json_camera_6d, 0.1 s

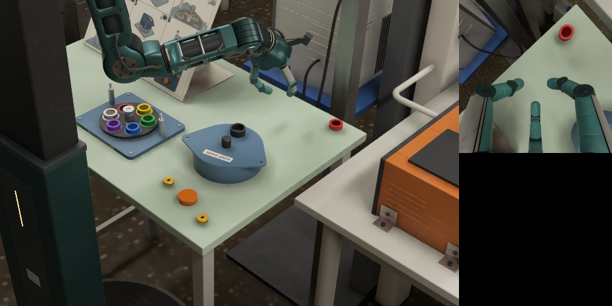R 126 -165 1858, 28 62 73, -39 77 -50, 47, tips 0 -31 152, 28 16 153, -27 16 152. Base. Camera 1979, 1 -79 -61
{"arm": {"position": [0.126, -0.165, 1.858], "rotation": [0.875, 0.145, -0.462, -0.393, 0.769, -0.504], "gripper": 0.047, "thumb": [0.000, -0.031, 0.152], "index": [0.028, 0.016, 0.153], "middle": [-0.027, 0.016, 0.152]}, "base": [0.000, 0.000, 0.000]}

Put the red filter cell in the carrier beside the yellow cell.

{"arm": {"position": [0.160, -0.151, 1.851], "rotation": [0.816, 0.272, -0.510, -0.536, 0.687, -0.491], "gripper": 0.047, "thumb": [0.000, -0.031, 0.153], "index": [0.028, 0.016, 0.152], "middle": [-0.027, 0.016, 0.152]}, "base": [0.000, 0.000, 0.000]}
